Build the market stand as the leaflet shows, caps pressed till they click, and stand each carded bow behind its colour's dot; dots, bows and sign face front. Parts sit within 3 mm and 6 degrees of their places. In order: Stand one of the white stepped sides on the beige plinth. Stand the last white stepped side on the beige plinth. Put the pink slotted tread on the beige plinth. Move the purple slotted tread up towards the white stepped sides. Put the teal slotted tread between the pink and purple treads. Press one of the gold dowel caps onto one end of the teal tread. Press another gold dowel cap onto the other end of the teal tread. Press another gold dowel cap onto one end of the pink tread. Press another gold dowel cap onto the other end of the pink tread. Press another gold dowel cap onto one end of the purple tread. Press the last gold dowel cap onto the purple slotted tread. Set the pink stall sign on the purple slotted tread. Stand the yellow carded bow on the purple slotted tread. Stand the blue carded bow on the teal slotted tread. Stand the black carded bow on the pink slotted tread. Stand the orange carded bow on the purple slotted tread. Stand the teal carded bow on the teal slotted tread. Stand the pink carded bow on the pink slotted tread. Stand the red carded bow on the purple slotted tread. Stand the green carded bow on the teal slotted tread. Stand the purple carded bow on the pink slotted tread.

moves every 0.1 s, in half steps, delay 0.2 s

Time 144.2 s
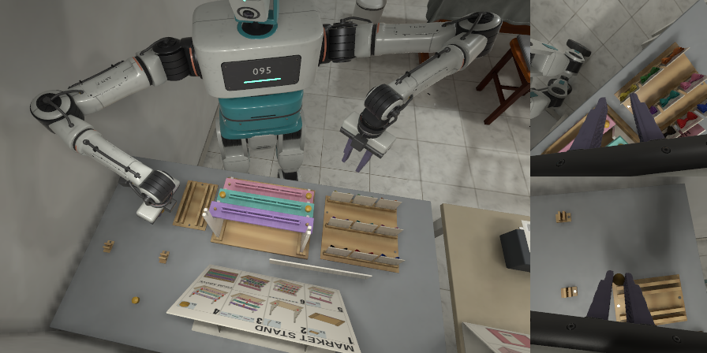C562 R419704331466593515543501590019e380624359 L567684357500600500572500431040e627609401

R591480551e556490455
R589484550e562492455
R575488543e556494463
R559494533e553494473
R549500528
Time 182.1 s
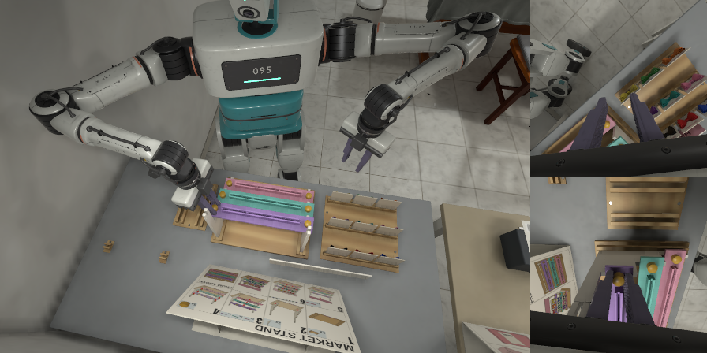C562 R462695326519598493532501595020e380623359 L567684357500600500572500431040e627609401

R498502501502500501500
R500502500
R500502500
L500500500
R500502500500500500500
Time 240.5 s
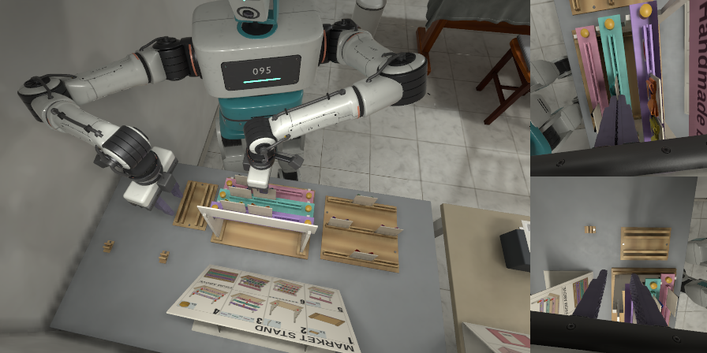C562 R441668319499600501532500595040e381614361 L500685336501600500482500402001e570600355

L502498499
L502502499
L502506499500502500500
L502510499
L499510498
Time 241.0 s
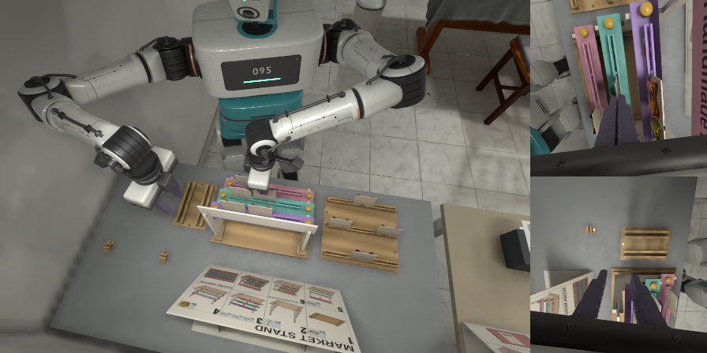C562 R441668319499600501532500595040e381614361 L500686336500600500482500402001e570600355

L499510498
L500512500
L500512500
L500510500
L500510500
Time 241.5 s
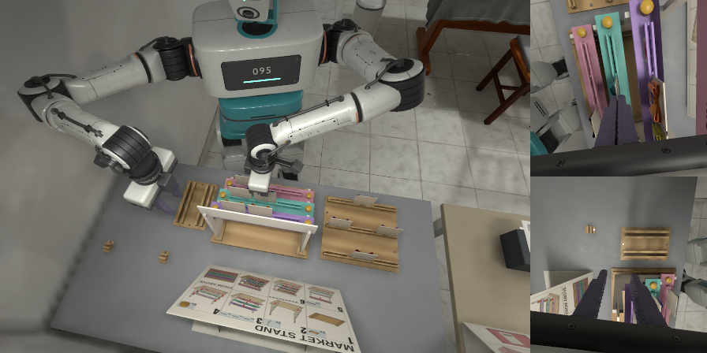C562 R441668319499600501532500595040e381614361 L500689336500600500481500402001e570602354

L500512500
L500512500
hold
L500502500
hold
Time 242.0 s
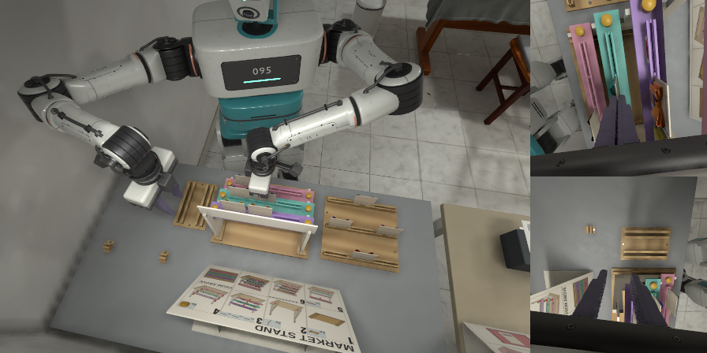C562 R441668319499600501532500595040e381614361 L500692336500600500481500402001e570604354

hold
L500502500500500500519
hold
hold
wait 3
L502494499
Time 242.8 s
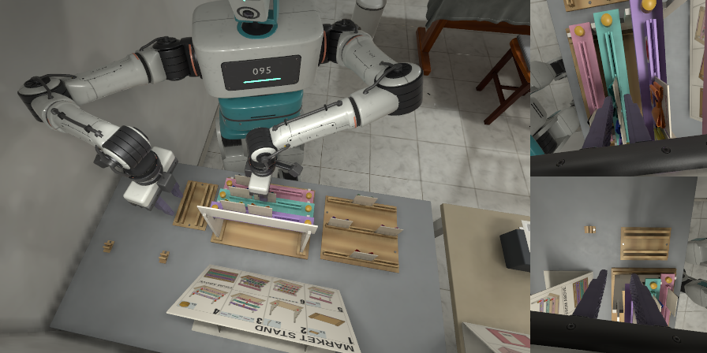C562 R441668319499600501532500595040e381614361 L500692336500600500481500402020e570604354

L504474499
L514460498500500500508e514476513
L535464492e532478516
L559480487e555492518
L582498483e568502520
L596512479e578510526
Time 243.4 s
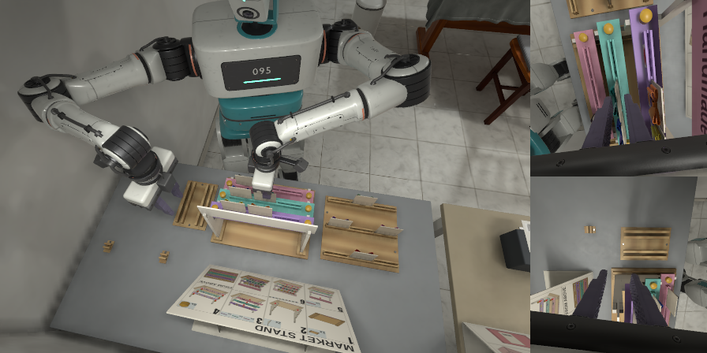C562 R441668319499600501532500595040e381614361 L504686335500600500481500402028e574600356

L600518480e577516528
L600524480e573520529
L600526478e567520531
L598526480e562520534
L598526480e558524536
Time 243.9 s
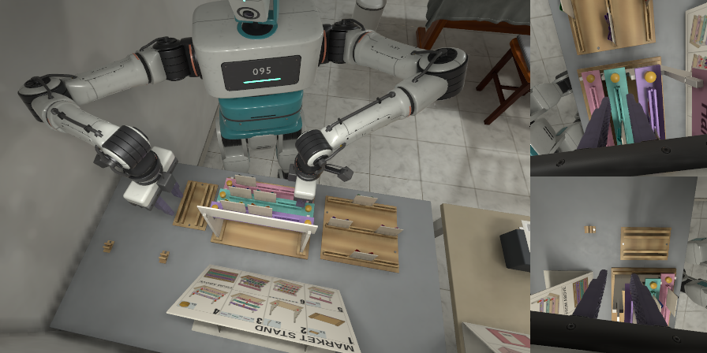C562 R441668319499600501532500595040e381614361 L530689329500600500481500402028e595603363

L598526478e552522535
L600526478e545520535
L600526478e541522534
L598526478500498500500e536520533
L598526478
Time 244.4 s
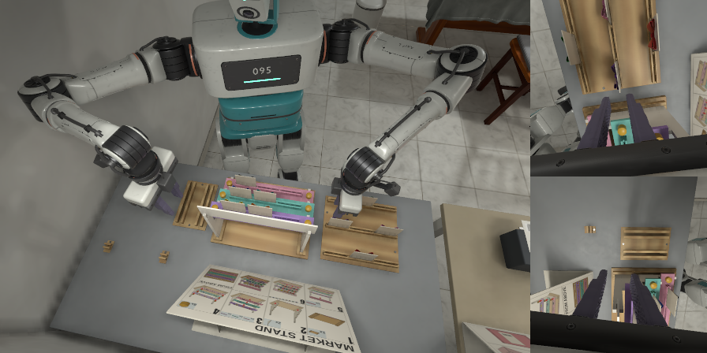C562 R441668319499600501532500595040e381614361 L558696323500600500481500402028e611610373

L598526478
L598526478
L594524480
L582520483e513514515
L561516487e506508507
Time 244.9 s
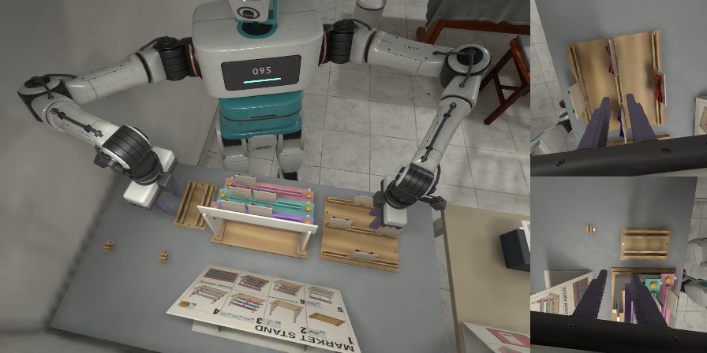C562 R441668319499600501532500595040e381614361 L585703317499600501482500402028e619616381

L539510491e503504503
L517504495
hold
hold
hold
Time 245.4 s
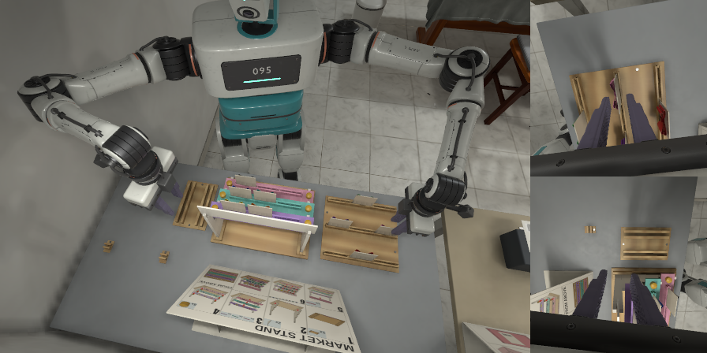C562 R441668319499600501532500595040e381614361 L600707314499600500482500402028e621619383

hold
L500520500
L498538501
L499542502
L500534500
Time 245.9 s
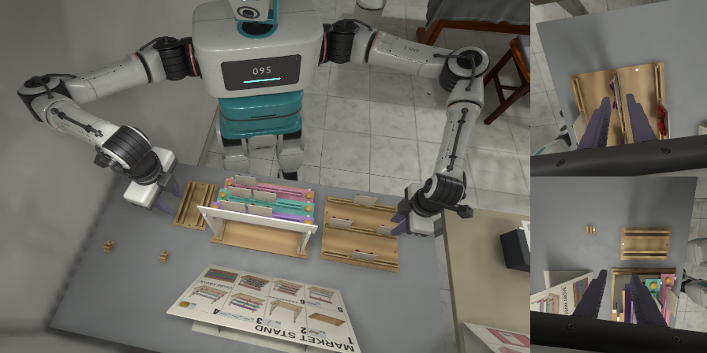C562 R441668319499600501532500595040e381614361 L600709314500600500482500402028e621620383

L500520500
hold
hold
L502498499500500500472
hold
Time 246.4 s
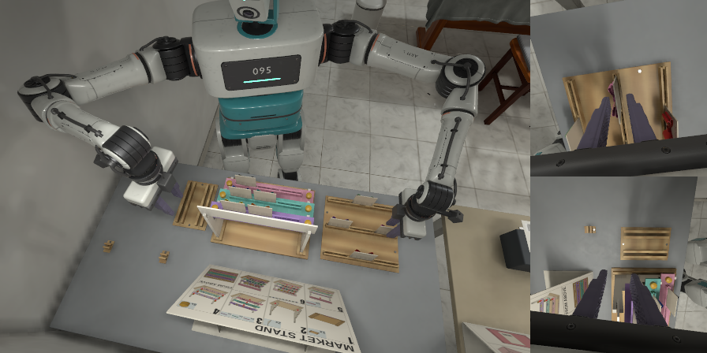C562 R441668319499600501532500595040e381614361 L600716315500600500482500402028e620623382

L500500500
hold
hold
hold
L500496500
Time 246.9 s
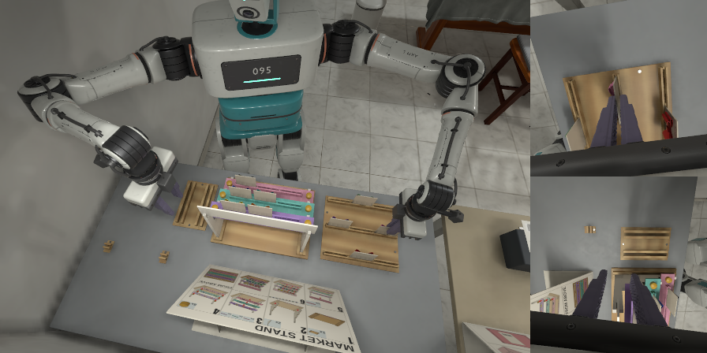C562 R441668319499600501532500595040e381614361 L600716314500600500482500402001e621623382

L500478500
L498456501
L485444506e503472512
L468440513e501466510
L447442519
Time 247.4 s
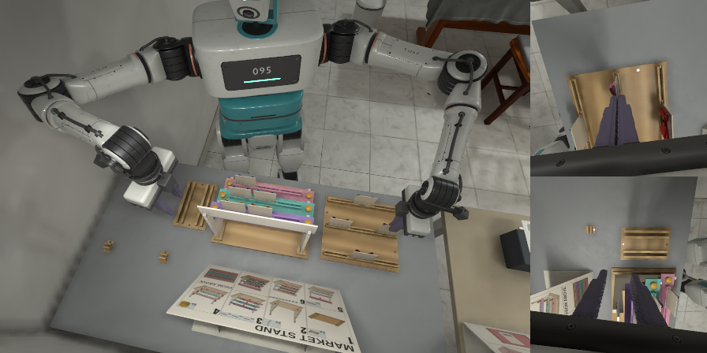C562 R441668319499600501532500595040e381614361 L599710315500600500482500402001e621621383

L429446527
L418452532
L412460533
L410470534e481472485
L408478536
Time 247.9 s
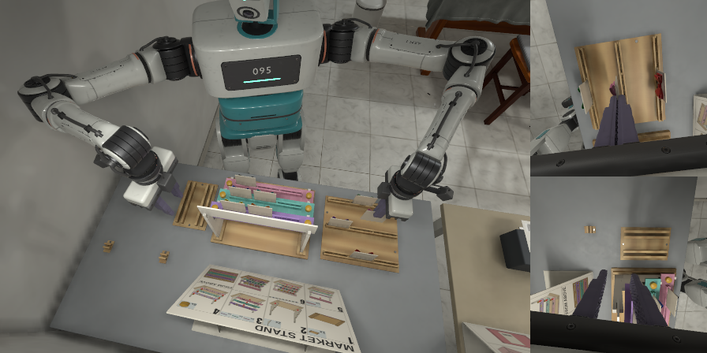C562 R441668319499600501532500595040e381614361 L581695322500600500482500402001e621613385

L407482537
L406484535
L406484535e462474467
L405486538
L405486538
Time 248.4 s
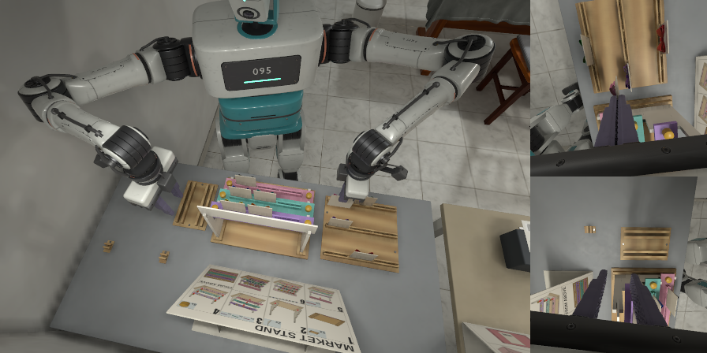C562 R441668319499600501532500595040e381614361 L555689332500600500482500402001e614607378

L406486535
L406486535e438474464
L406486535e432472465
L404486536e428478466
L407490537e425482469
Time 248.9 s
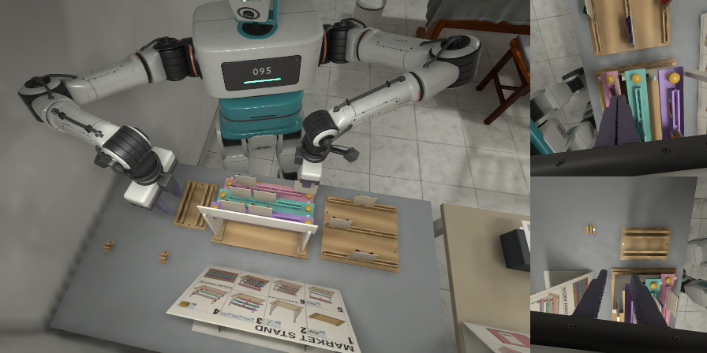C562 R441668319499600501532500595040e381614361 L529685342500600500482500402001e599600368

L414500533
L423512528
L447538519
L470560513
L489558505e479520485
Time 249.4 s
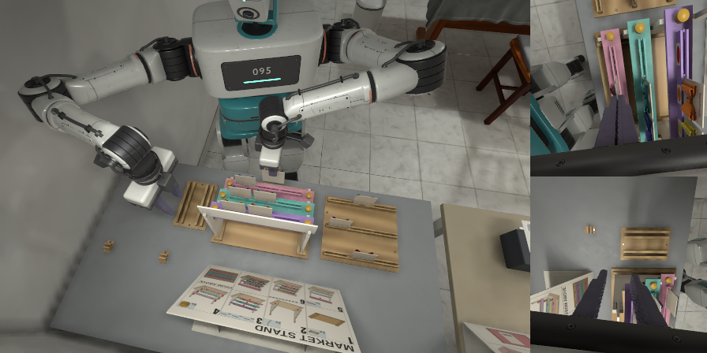C562 R441668319499600501532500595040e381614361 L505685351500600500482500402001e578596359

L498542501e489514491
L500522500
hold
hold
hold
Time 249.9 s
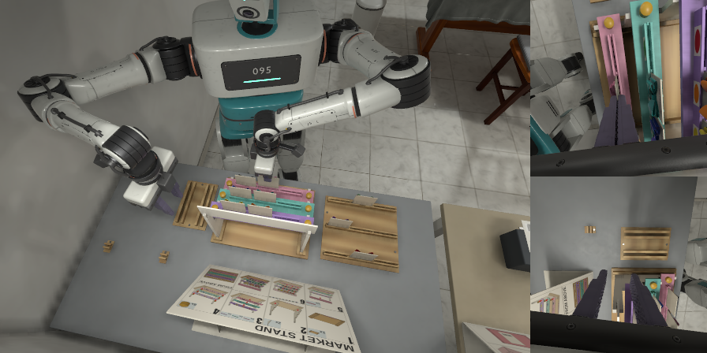C562 R441668319499600501532500595040e381614361 L503697352500600500482500402001e572601355

L500502500
L499508498
L499512498
L499510498501500502500
L500510500
L502512501
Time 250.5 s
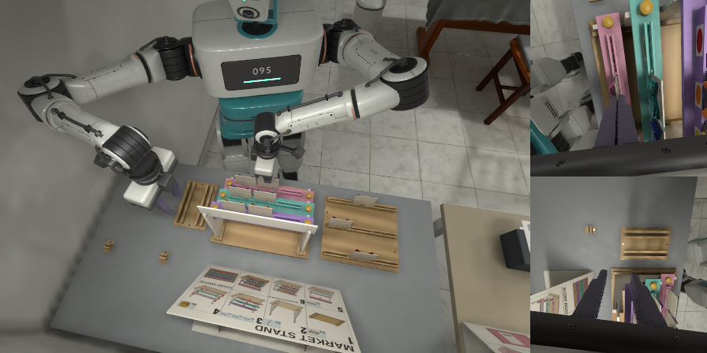C562 R441668319499600501532500595040e381614361 L503699352500600500482500402001e572602355

L501512502
L500510500
L500510500
L500512500
L500512500
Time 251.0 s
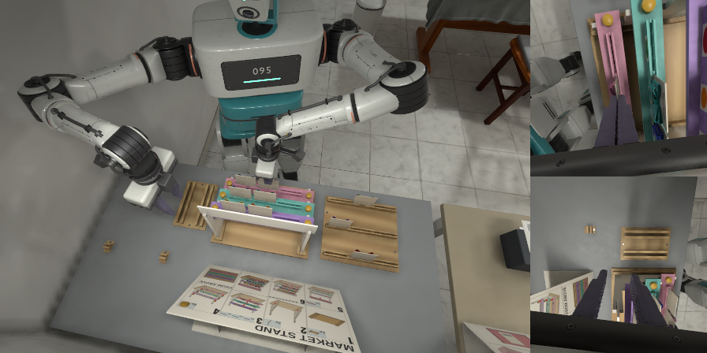C562 R441668319499600501532500595040e381614361 L503702352499600501482500402001e572604354

L500508500
hold
hold
L500502500500500500519
hold
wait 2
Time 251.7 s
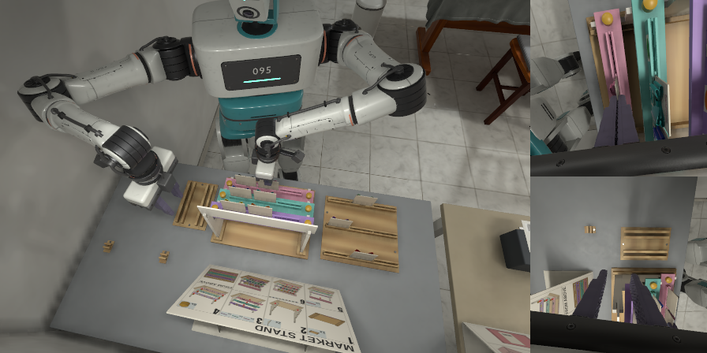C562 R441668319499600501532500595040e381614361 L503703352499600500482500402001e572605354

hold
hold
L501488498
L501466498
L507450494500500500508
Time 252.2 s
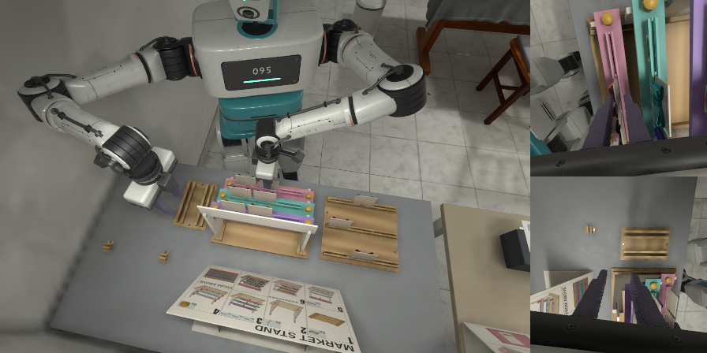C562 R441668319499600501532500595040e381614361 L503703352499600501482500402020e572605354

L516448489e521472517
L522456483
L527464480
L527468478
L527472478
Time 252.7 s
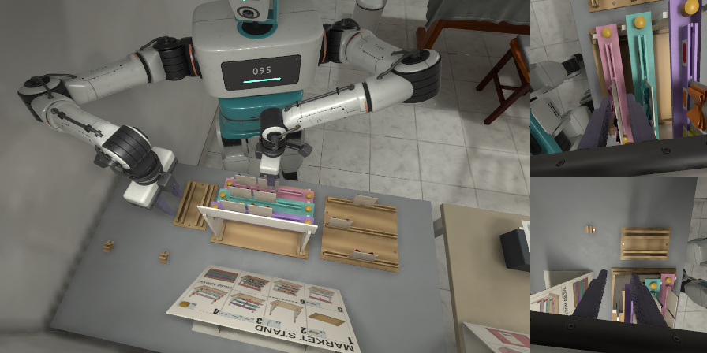C562 R441668319499600501532500595040e381614361 L507691349499600500482500402028e577599357

L527478480
L529484479
L535490471
L545500462e530504512
L559506452
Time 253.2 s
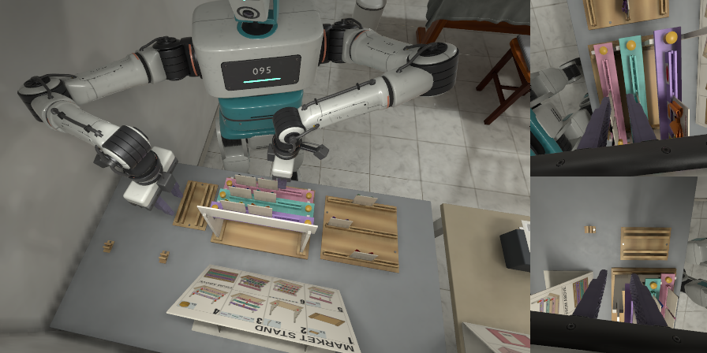C562 R441668319499600501532500595040e381614361 L515685342499600501481500402028e585598361

L573508444
L582512439
L584516437499500498500
L581520435e529518513
L580526438
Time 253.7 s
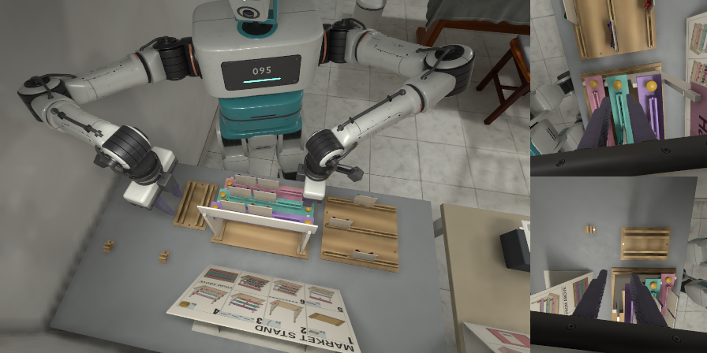C562 R441668319499600501532500595040e381614361 L534687328499600501482501402028e597603365

L578532438
L577538441
L577540441498500499500
L575540441e502526493
L573540442
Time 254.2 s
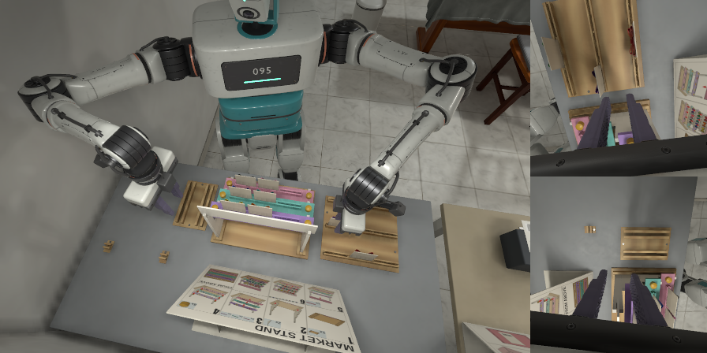C562 R441668319499600501532500595040e381614361 L556695310499600501481501402028e603611366

L569538443
L558534454
L541526468
L522516481
L506508492
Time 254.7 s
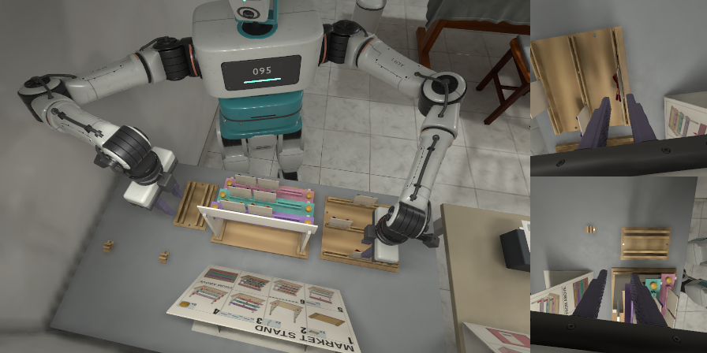C562 R441668319499600501532500595040e381614361 L575706296499600501482501402028e602619364

hold
hold
L500498500
hold
L500502500
L500518500
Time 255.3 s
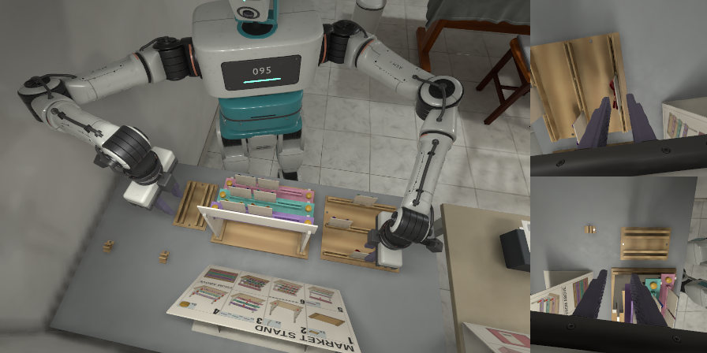C562 R441668319499600501532500595040e381614361 L576707294500600500481500402028e602621363

L501536502499498498500
L500540500
L498536501500500500500e495514495
L500520500e495504495
hold
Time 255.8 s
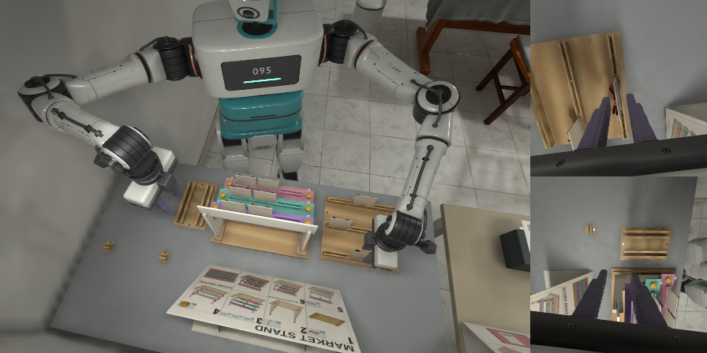C562 R441668319499600501532500595040e381614361 L577714295501600500482500402028e601625362

hold
L498500501500500500472
hold
L500500500
hold
hold
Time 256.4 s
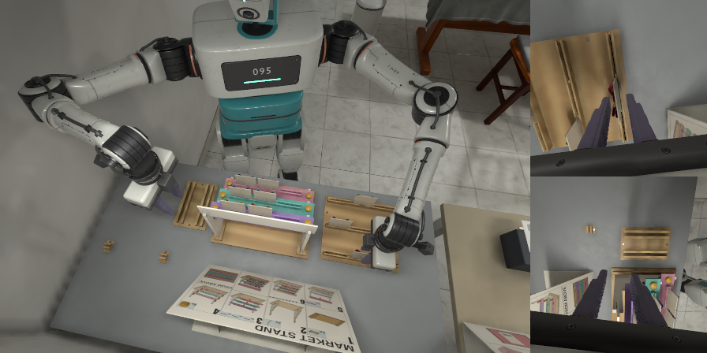C562 R441668319499600501532500595040e381614361 L576716295500600500482500402026e600625362

hold
L500496500
L500476500
L496452501
L481438507
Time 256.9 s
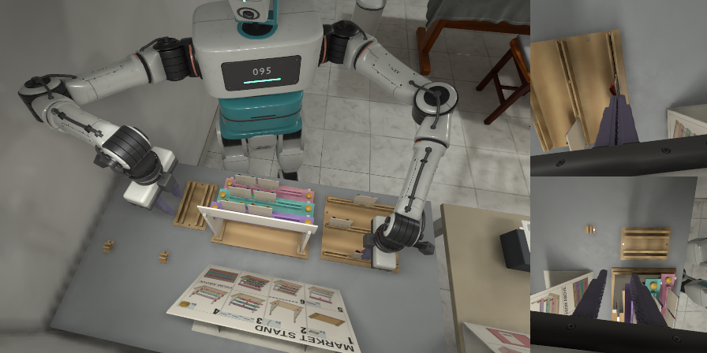C562 R441668319499600501532500595040e381614361 L576715295500600500482500402001e600625362

L465434514
L447430519e495456505
L432426524e488452503
L426424525e481454499
L426424525e476458496
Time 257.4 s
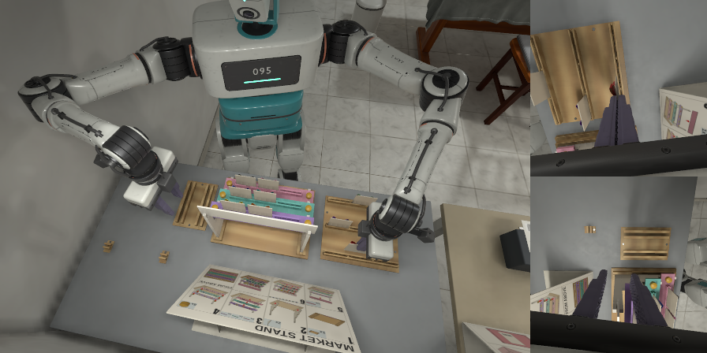C562 R441668319499600501532500595040e381614361 L567697298501600499482499402001e601616364

L427424527e474458497
L429428527e472460497
L434438523
L443452520
L453466518
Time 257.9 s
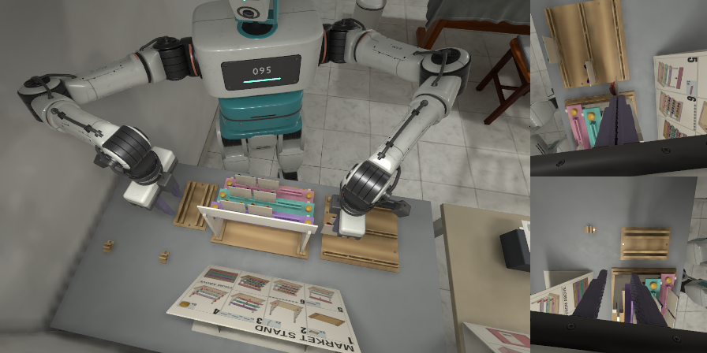C562 R441668319499600501532500595040e381614361 L547676305501600499482500402001e595604363

L457474516
L441470521e467478495
L424464526e455472494
L418468527e452476491
L426484525e456486490
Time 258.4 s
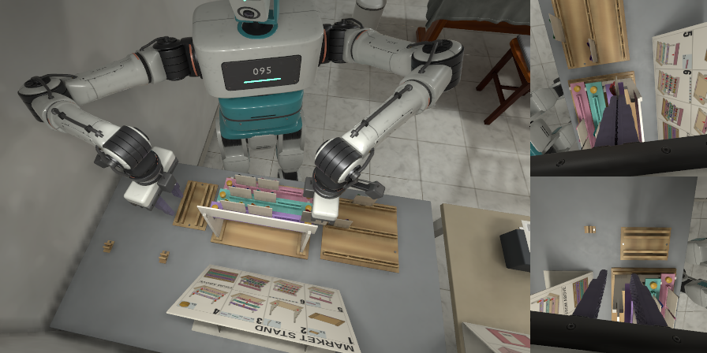C562 R441668319499600501532500595040e381614361 L531667311501600500482500402001e587598362

L447518519e470500490
L468548511
L487554504
L496544501
L500524500
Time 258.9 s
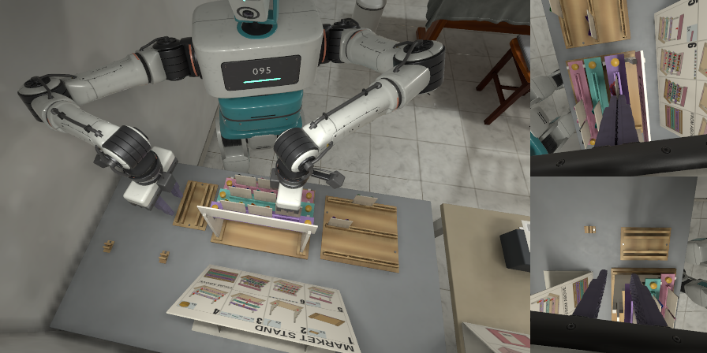C562 R441668319499600501532500595040e381614361 L516670316501600500482500402001e577596359

L500508500
hold
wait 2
L500504500
L502508499
L502510499
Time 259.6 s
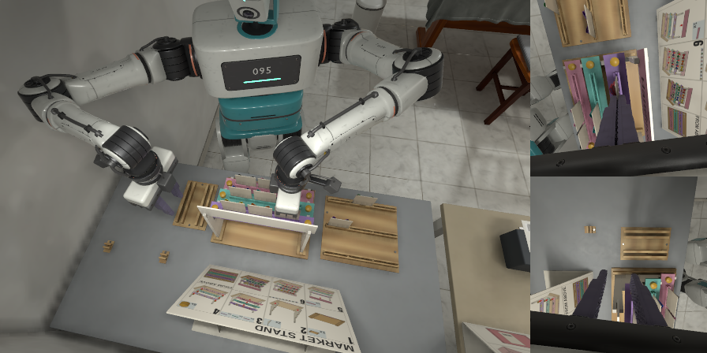C562 R441668319499600501532500595040e381614361 L516675316500600500482500402001e578599358

L500510500
L500512500
L500512500
L500512500
L500510500
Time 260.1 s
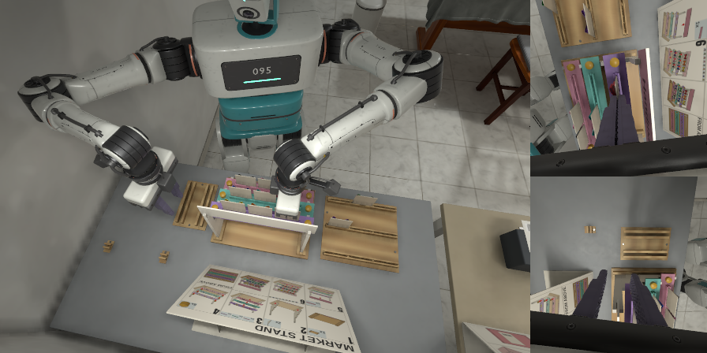C562 R441668319499600501532500595040e381614361 L516677316500600500482500402001e578600357

L500510500
L500512500
L500510500
hold
L500502500
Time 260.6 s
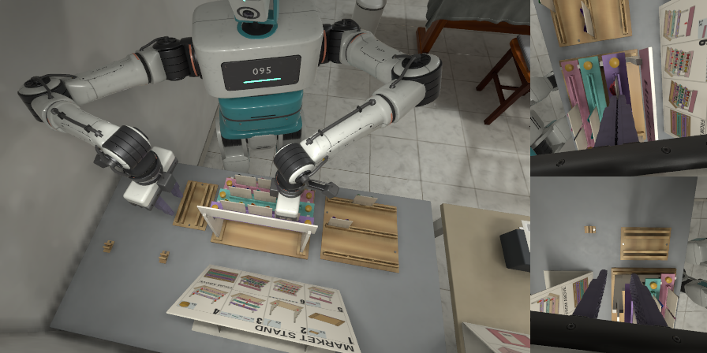C562 R441668319499600501532500595040e381614361 L516680316500600500482500402001e578601357

hold
hold
L500502500500500500519
hold
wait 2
L502494499e501492504
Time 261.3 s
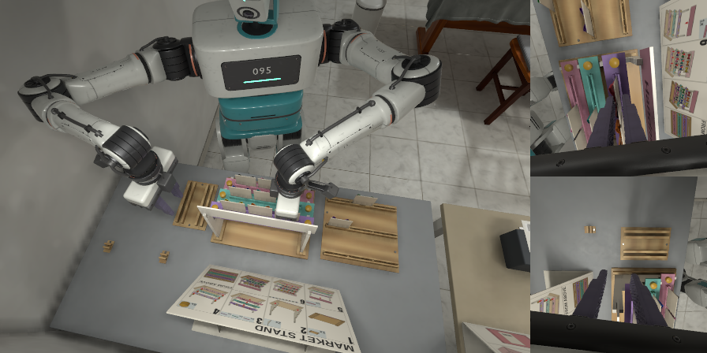C562 R441668319499600501532500595040e381614361 L516681316500600500482500402020e578602357

L502474501e502482508
L507454504500500500508e508476512
L526454509e524478518
L539466514e538484523
L542484515e539492520
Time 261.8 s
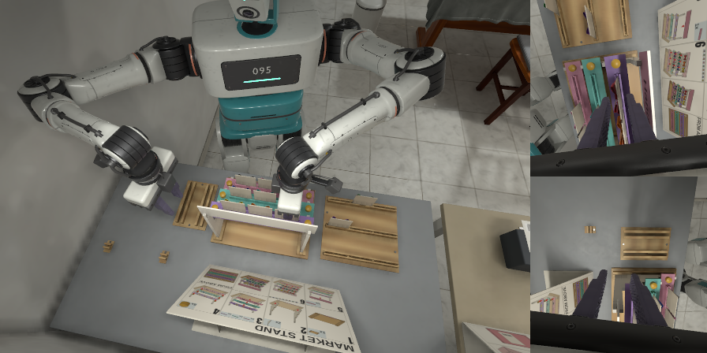C562 R441668319499600501532500595040e381614361 L518674317500600500482500402028e579598358

L542502515e540500518
L554518520e550506523
L567528525e563512530
L581538529e571518536
L586548532e574524541
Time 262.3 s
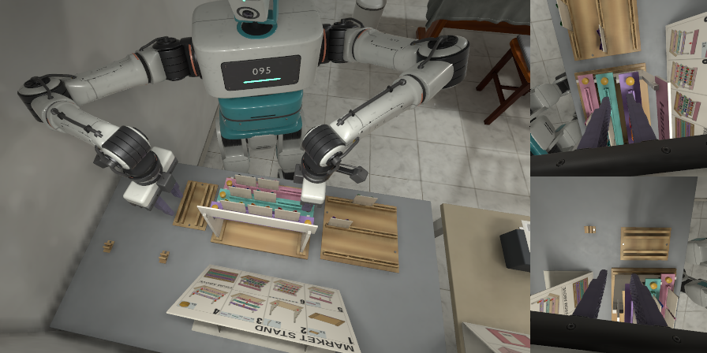C562 R441668319499600501532499595040e381614361 L531674322500600500482500402028e591597364

L586554532e571528544
L586556532e568530547
L586556532e562532549
L586554532e559536554
L586554532e554536557
